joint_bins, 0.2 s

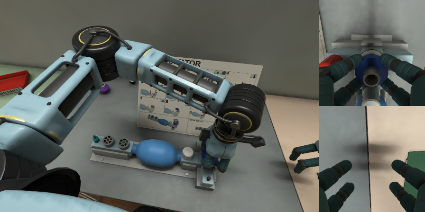R joints 96 69 -102 111 -90 83 -62, 437 -301 75, 0 0 -100, 24 -97 0, 54, tips 19 -35 131, 19 35 131, -19 34 131, -19 -35 131. L joints 95 14 -95 111 -88 85 -68, 338 -29 95, 1 0 -100, -97 -26 -1, 22, tips 20 18 129, 19 -20 130, -19 -19 130, -19 19 130. Torso joints 613. Base. Camera 119 32 529, 58 27 -77, 42 -91 0

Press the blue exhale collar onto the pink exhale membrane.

128 128 128 129 128 128 128 124 128 128 128 128 128 128 128 128 128 128 128 128 130 129 130 129 130 130 128 16 129 139 136 128 112 143 128 113 142 128 144 142 128 128 128 128
